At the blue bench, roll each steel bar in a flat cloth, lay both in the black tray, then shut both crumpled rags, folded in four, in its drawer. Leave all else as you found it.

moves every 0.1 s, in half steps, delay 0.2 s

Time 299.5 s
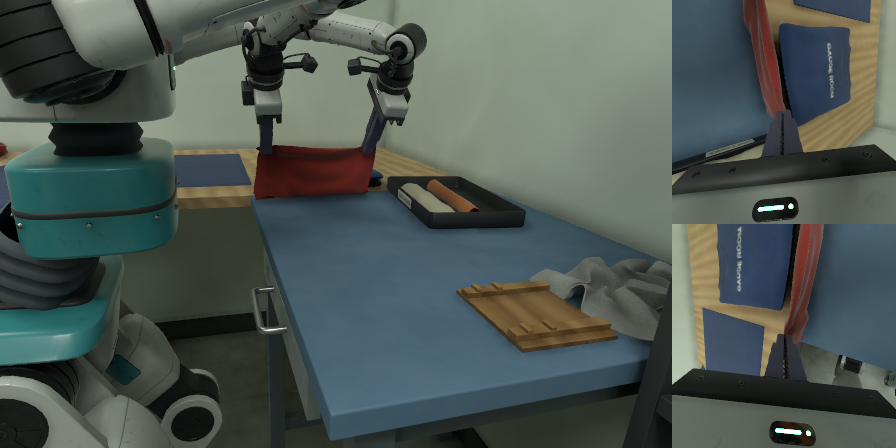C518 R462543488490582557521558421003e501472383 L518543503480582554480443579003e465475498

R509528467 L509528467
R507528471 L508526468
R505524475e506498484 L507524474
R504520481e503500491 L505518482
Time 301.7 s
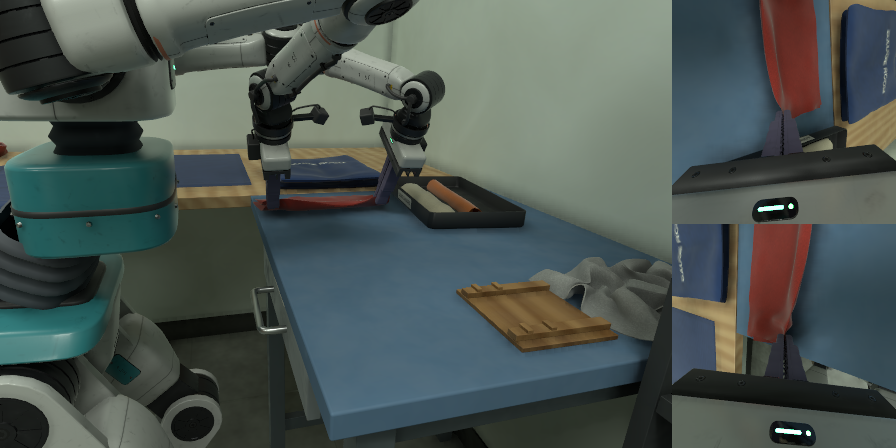C518 R468566464492586550521551417003e508478370 L525566479482586548478449583003e473489483

L501502497
hold
hold
R500498500500500500510 L500498500500500500510
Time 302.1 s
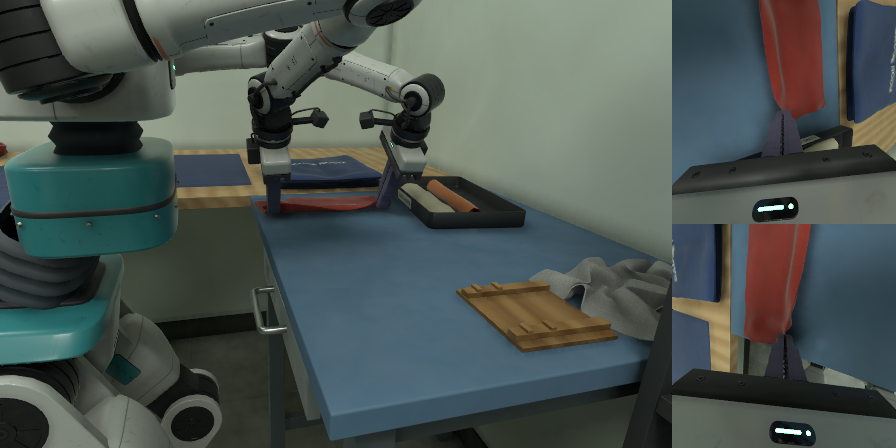C518 R469567463493586550522550416003e508478370 L525567478483587547479450584003e474490483

R500498500500500500507 L500498500500500500508
R500496500 L500496500
R499496498500500500513 L500496500500500500514
R501496497 L500496500
R502496499500500500512 L502496499500500500511
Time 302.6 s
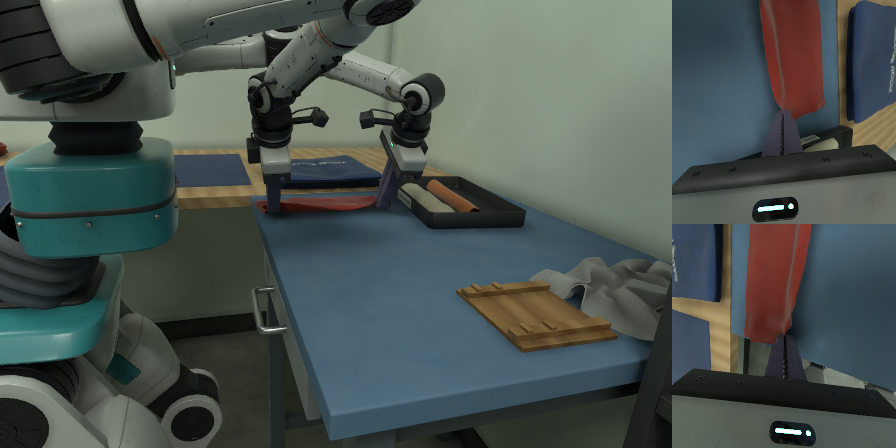C518 R469566463493586550522550416010e508477369 L525567478483587547479450584012e474489483

R500494500 L501494497
R501490497498500501503 L499490498498498501503
R505480489497496499500 L502478499497496499500
R508466480493490497503 L504466499493492497503
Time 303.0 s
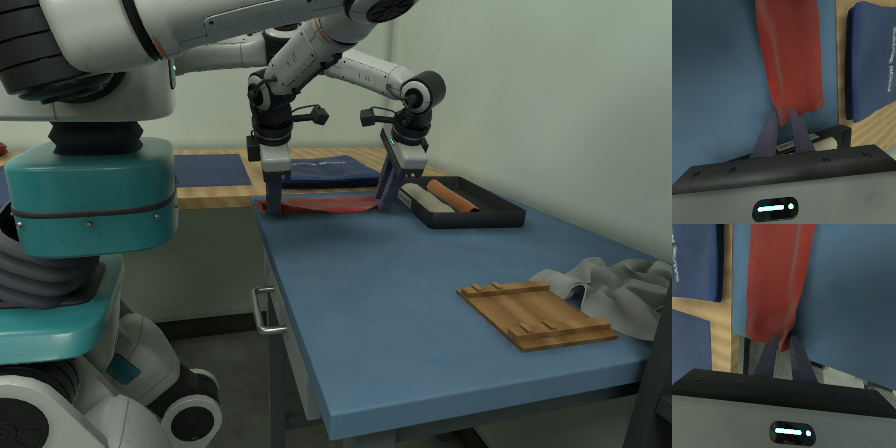C518 R469565462493587550522550416025e508477369 L525566477483587547479450584026e473489482

R512452468488486496500 L505452497488484496500
R515444461484482494500 L505442497485480496500
R516446463487482495500 L504446499487482495500
R510456469489484498500 L504456499489486495500
